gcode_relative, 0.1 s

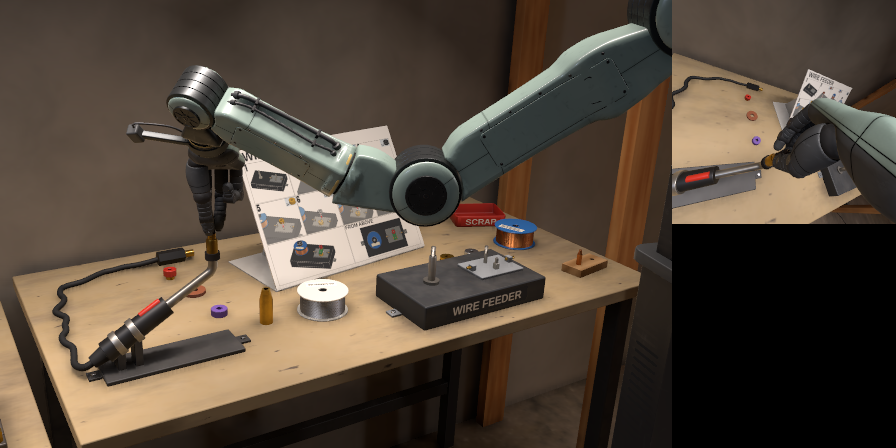R 396 594 237, 0 0 -100, 95 -32 0, 4, tips 20 43 149, 30 68 150, 8 65 151, -13 48 79. Base. Camera -801 703 675, 91 -24 -35, -25 -97 2

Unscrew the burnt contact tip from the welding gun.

G91 G1 X0.0 Y0.0 Z0.0 A0.0 B0.0 C6.2 S3.0
M100 (index) 0.0 -1.7 0.0
